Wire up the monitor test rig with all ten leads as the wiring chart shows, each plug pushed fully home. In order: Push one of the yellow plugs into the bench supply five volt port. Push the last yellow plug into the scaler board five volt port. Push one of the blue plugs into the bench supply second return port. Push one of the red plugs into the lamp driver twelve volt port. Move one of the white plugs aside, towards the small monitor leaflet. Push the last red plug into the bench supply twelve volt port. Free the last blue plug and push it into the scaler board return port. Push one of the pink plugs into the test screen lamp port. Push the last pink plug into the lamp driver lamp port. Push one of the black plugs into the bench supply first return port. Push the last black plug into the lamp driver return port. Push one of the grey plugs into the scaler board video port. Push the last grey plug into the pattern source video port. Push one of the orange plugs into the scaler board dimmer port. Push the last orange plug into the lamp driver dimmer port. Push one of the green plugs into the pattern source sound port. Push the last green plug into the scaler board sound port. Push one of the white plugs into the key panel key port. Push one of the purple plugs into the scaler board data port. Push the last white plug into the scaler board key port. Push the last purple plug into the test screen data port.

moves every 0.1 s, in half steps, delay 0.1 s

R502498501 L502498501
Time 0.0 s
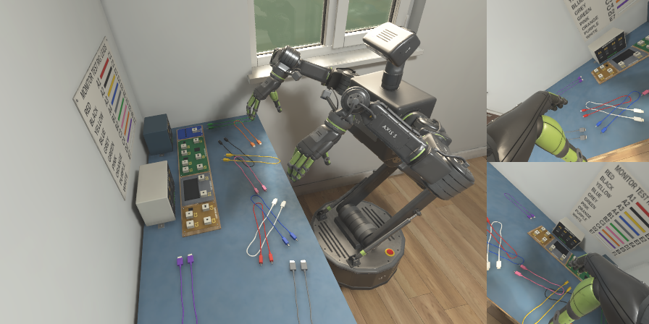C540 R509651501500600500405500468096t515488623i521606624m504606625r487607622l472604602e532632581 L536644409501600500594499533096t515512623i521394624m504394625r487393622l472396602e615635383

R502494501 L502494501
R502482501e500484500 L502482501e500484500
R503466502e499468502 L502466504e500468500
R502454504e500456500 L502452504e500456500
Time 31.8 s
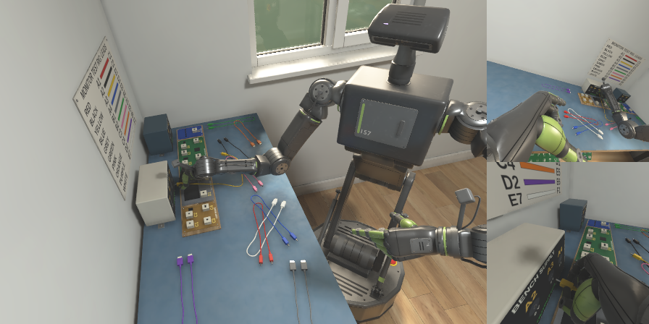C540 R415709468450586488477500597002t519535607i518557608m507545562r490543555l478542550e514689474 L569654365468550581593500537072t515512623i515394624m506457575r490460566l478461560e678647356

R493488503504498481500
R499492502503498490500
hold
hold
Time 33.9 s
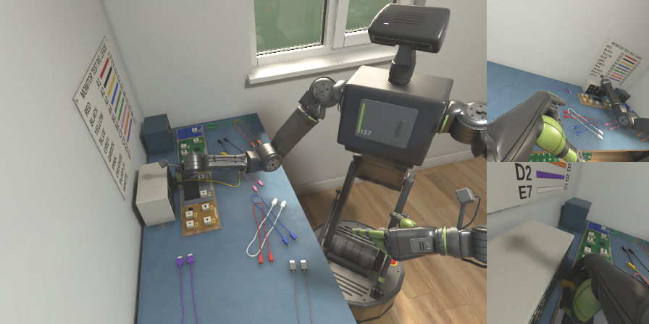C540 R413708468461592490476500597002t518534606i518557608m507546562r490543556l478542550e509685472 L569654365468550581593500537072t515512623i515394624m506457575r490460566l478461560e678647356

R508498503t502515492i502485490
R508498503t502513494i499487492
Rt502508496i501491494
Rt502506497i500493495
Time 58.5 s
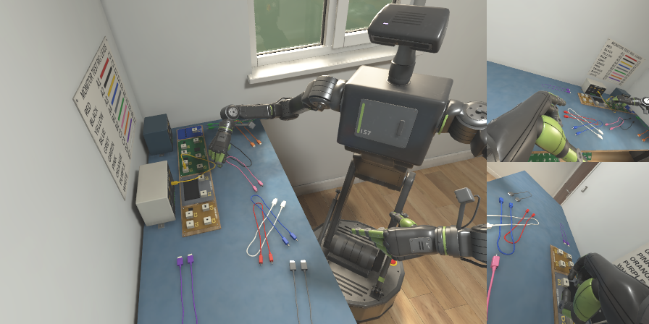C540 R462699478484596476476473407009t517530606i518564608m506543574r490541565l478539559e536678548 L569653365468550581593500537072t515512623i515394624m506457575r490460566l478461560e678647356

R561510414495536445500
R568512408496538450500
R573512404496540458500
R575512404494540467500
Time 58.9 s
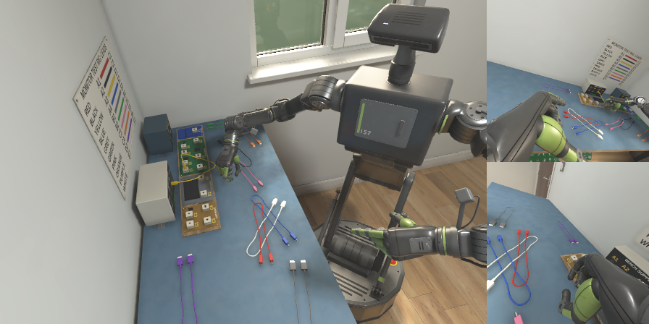C540 R476702460518594472445486418009t517530606i518564608m506543574r490541565l478539559e532678545 L569654365468550581593500537072t515512623i515394624m506457575r490460566l478461560e678647356

R575514404496540475500
R575514404496540482500
R577514405494538488500
R576518407493534493500
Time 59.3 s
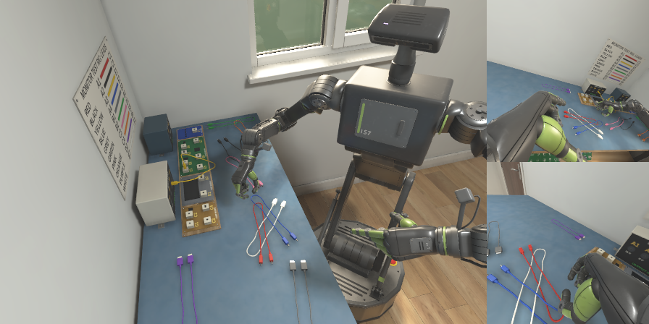C540 R492705438527589463422498438009t517530606i518564608m506543574r490541565l478539559e533687537 L569654365468550581593500537072t515512623i515394624m506457575r490460566l478461560e678647356

R572526412495528494500
R567534420493524495500
R553536435495518497500
R540534455498510499500
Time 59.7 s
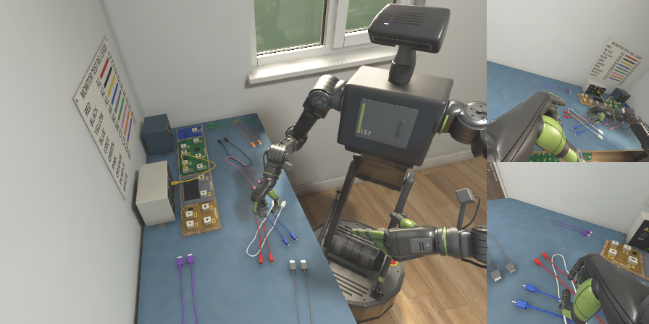C540 R509712417522585452409500458009t517530606i518564608m506543574r490541566l478539559e547703515 L569654365468550581593500537072t515512623i515394624m506457575r490460566l478461560e678647356

R521520478
R506508495
hold
hold
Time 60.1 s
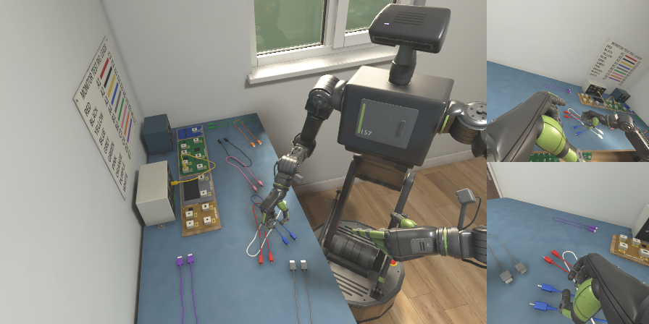C540 R513716412521585452408500460009t517530606i518564608m506543574r490541565l478539559e551705512 L569654365468550581593500537072t515512623i515394624m506457575r490460566l478461560e678647356

R500498503
hold
R499498504
hold
hold
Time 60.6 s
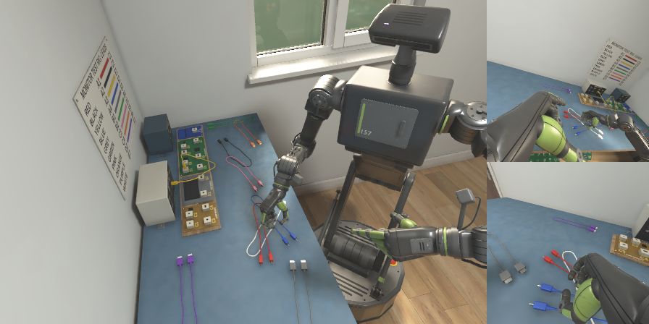C540 R512716412521585452408500460009t517530606i518564608m506543574r490541565l478539559e551705513 L569654365468550581593500537072t515512623i515394624m506457575r490460566l478461560e678647356

hold
R509510491503498502500
R516522482509494504500
R513528482513490506500
R507530490513490506500
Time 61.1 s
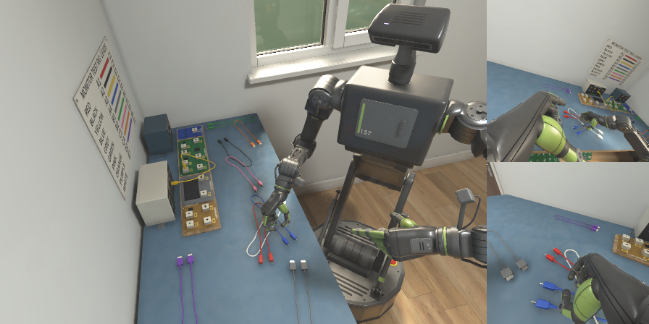C540 R514718410521587455409500459009t517530606i518564608m506543574r490541566l478539559e551705511 L569654365468550581593500537072t515512623i515394624m506457575r490460566l478461560e678647356

R505524493
R505516493
R507508490
R510502485
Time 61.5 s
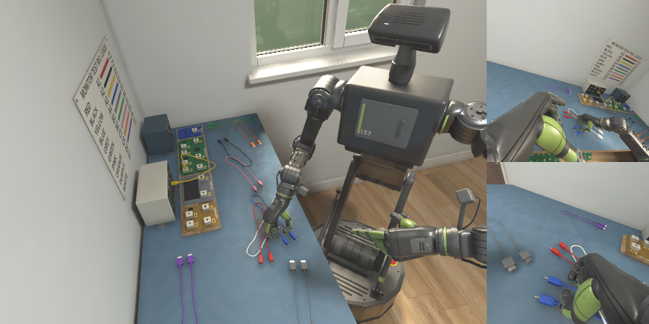C540 R515724408520590461411500455009t517530606i518564608m506543574r490541566l478539559e550706509 L569654365468550581593500537072t515512623i515394624m506457575r490460566l478461560e678647356

R510500483
R510500483
R509500484
R508500489
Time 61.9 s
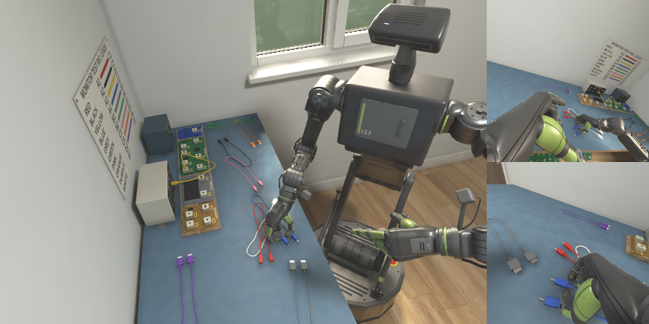C540 R517725405520590461411500455009t517530606i518564608m506543574r490541566l478539559e551706505 L569654365468550581593500537072t515512623i515394624m506457575r490460566l478461560e678647356

R503502495
hold
R500502503
hold
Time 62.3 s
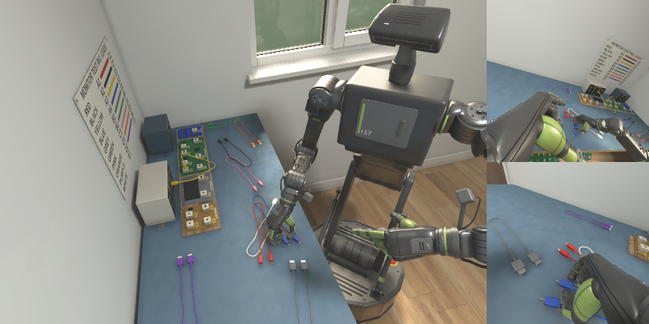C540 R518725403520590461411500455009t517530606i518564608m506543574r490541565l478539559e552707503 L569654365468550581593500537072t515512623i515394624m506457575r490460566l478461560e678647356

hold
hold
Rt500505501i500495500
Rt500505500
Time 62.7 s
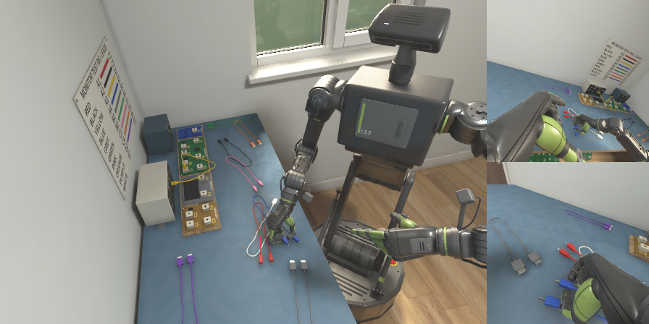C540 R518725403520590461411500455009t517530606i518564608m506543574r490541565l478539559e552707504 L569654365468550581593500537072t515512623i515394624m506457575r490460566l478461560e678647356

Ri500495500
Ri501494499
Ri501494500
Rt500500499i500497500
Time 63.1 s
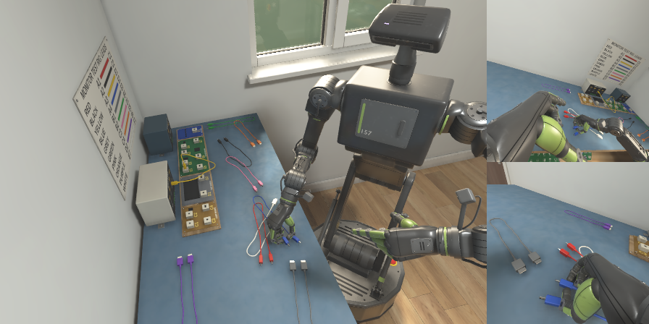C540 R518725403520590461411500455003t517533607i518559608m506543574r490541566l478539559e552707504 L569654365468550581593500537072t515512623i515394624m506457575r490460566l478461560e678647356

Rt501504497i501495497m500500499l500500499
Rt501511495i502490494m500500497r500500497l500500497
Rt502516492i503486491l501500497
Rt501514493i502487492m500500497r500500497
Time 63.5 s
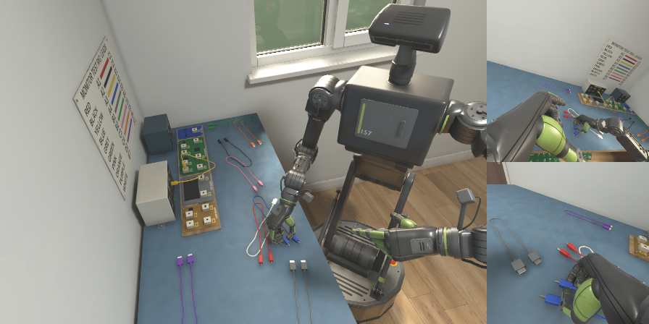C540 R518725403520590461411500455001t518534606i519556608m506543573r490541565l478539558e552707504 L569654365468550581593500537072t515512623i515394624m506457575r490460566l478461560e678647356

Rt502515492i503485491m500500497r500500497l501501498
Rt501514493i502486492m500500497l501501498
Rt500509496i500490495m500500497r500500497l500500498
Rt501510495i502489494m500500497r500500497l500500498
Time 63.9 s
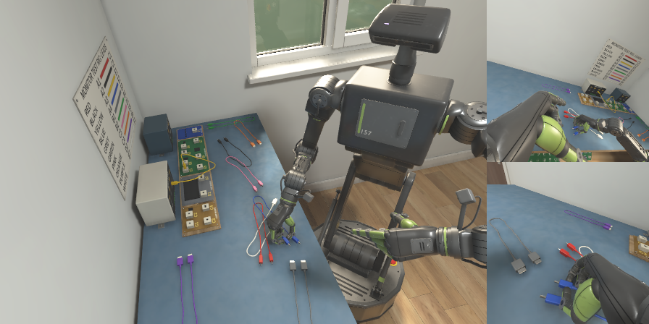C540 R518725403520590461411500455001t518534606i519556609m506543569r490541561l479540555e552707504 L569654365468550581593500537072t515512623i515394624m506457575r490460566l478461560e678647356

Rt501512494i502488493m500500497l500500498
Rt502514493i503486492m500500497r499501498l500501498
Rt501513494i500488492r499501498l500501498
Rt501514493i497487492m500501498
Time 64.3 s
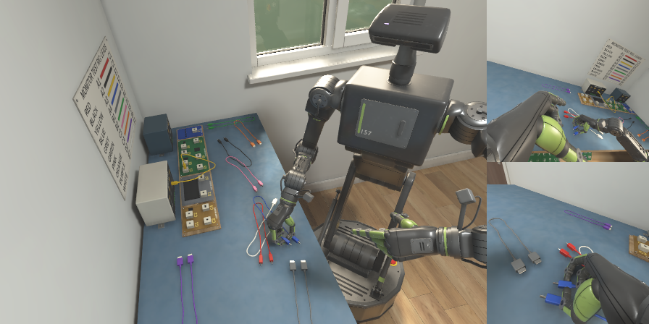C540 R518725403520590461411500455000t518534606i524555609m506544565r490541558l479540552e552707504 L569654365468550581593500537072t515512623i515394624m506457575r490460566l478461560e678647356

Rt502516492i503485490r500501499l500501499
Rt502517491i503484490m500501499
Rr500502499
hold
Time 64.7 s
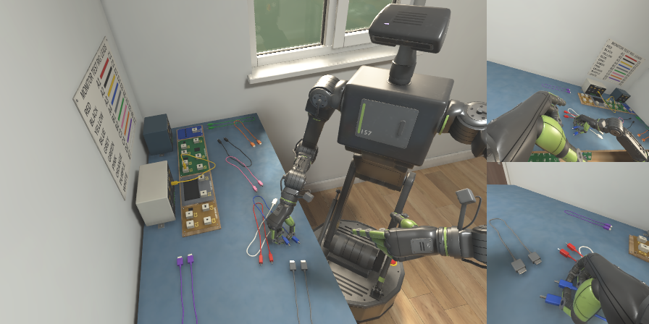C540 R518725403520590461411500455001t517534607i519556609m506545563r490542556l478542551e552707504 L569654365468550581593500537072t515512623i515394624m506457575r490460566l478461560e678647356

hold
hold
hold
hold
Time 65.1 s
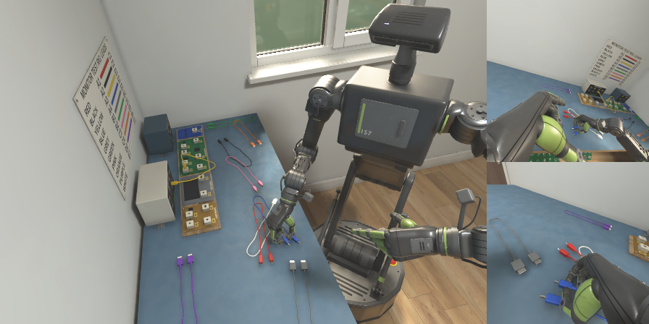C540 R518725403520590461411500455001t517534607i519556609m506545563r490543556l478542551e552707504 L569654365468550581593500537072t515512623i515394624m506457575r490460566l478461560e678647356

R500474500
R497444505501502498500
R483426527501504498500
R470426557504506498500t502512494i502487492
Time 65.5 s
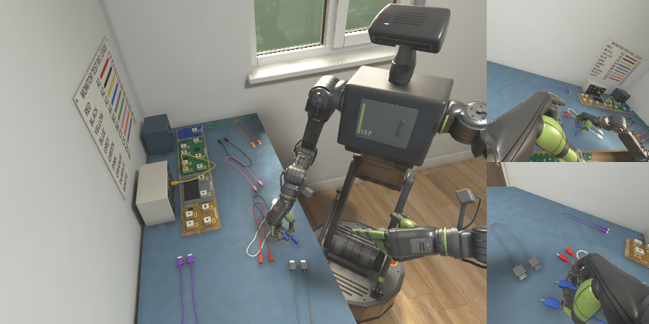C540 R517718404520590461410501456001t517534607i519556609m506545563r490543556l478542551e551707502 L569654365468550581593500537072t515512623i515394624m506457575r490460566l478461560e678647356

R457444582505508496500t502511495i502489493
R446466597505510496500t502512494i502488492
R442482606506510495500t502513493i501487491
R442486606506512495500i498488492e484474574
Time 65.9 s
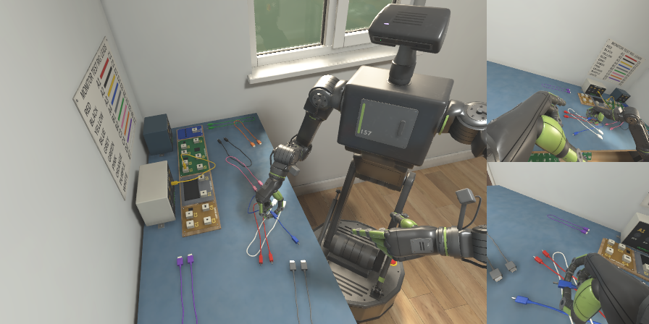C540 R508708422520591463408504462001t517534607i521556609m506545563r490543556l478542551e545705509 L569654365468550581593500537072t515512623i515394624m506457575r490460566l478461560e678647356

R443486604509516494500t502511494i501489493e489472568
R443486604509518494500t501510495i501490494e492474556
R443488604510522493500t501510495i500489494e495476548
R443488604512524494500t502512494i503488493
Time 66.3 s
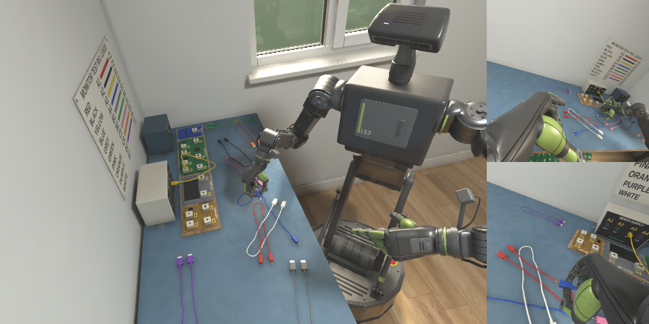C540 R495705444520592465404511474002t517534607i518556609m506545563r490543556l478542551e543699523 L569654365468550581593500537072t515512623i515394624m506457575r490460566l478461560e678647356

R443486604515528493500t502514493i503487492
R442486603515532493500t502515492i503485490
R431486593516536494500t503517491i504484489
R421486581518540496500
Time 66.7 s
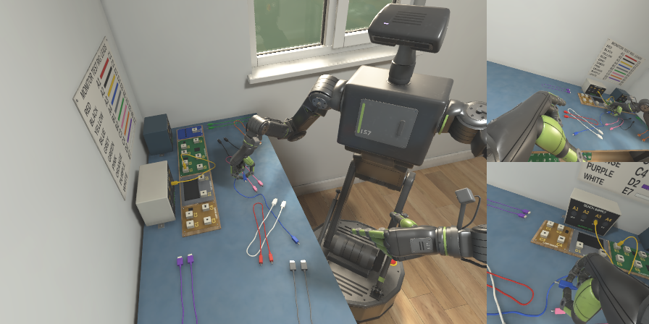C540 R482702466518594470402517497001t517534607i519556609m506545563r490543556l478542551e542695531 L569654365468550581593500537072t515512623i515394624m506457575r490460566l478461560e678647356

R407484562517546500500
R397484542517552504500
R393486522516556509500
R395486509514560515500e425474461
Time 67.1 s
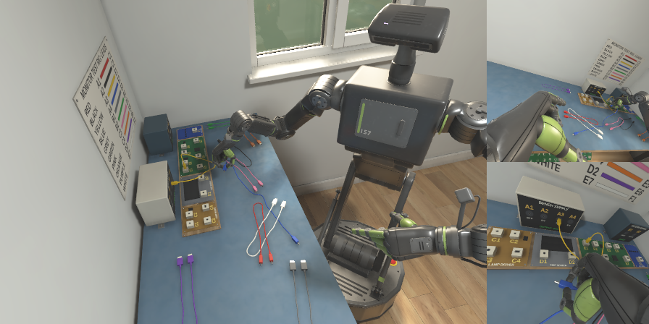C540 R458699479506597477409515538001t517534607i518556609m506545563r490543556l478542551e525689527 L569654365468550581593500537072t515512623i515394624m506457575r490460566l478461560e678647356

R404486503508560523500e438480459
R413486502503560527500e454488455
R420490502498558530500e466496451
R424494503495556535500e476502451
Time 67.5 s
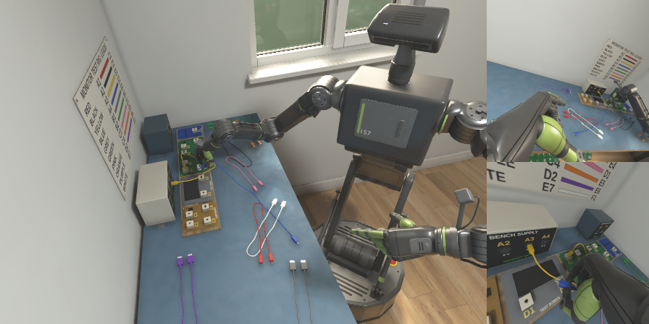C540 R440697480484597482429502571001t517534607i518556609m506545563r490543556l478542551e516686520 L569654365468550581593500537072t515512623i515394624m506457575r490460566l478461560e678647356

R430504502489552536500e487510449
R432516499485550538500e494514447
R440536494482546539500e504520446
R451554492481540538500e511522449
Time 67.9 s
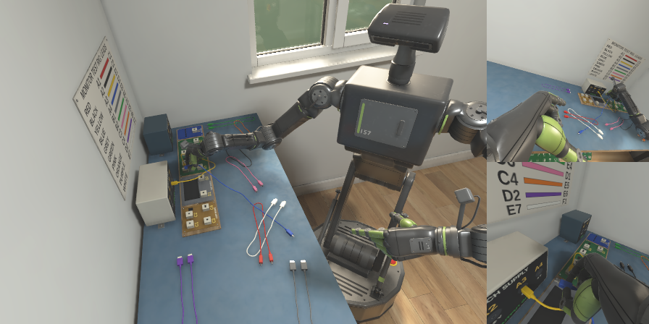C540 R423699481454587485462496593001t517534607i518556609m506545563r490543556l478542551e512688509 L569654365468550581593500537072t515512623i515394624m506457575r490460566l478461560e678647356

R464560492484526526500e511518461
R476554493492512514500e504510473
R489532495498504506500
hold
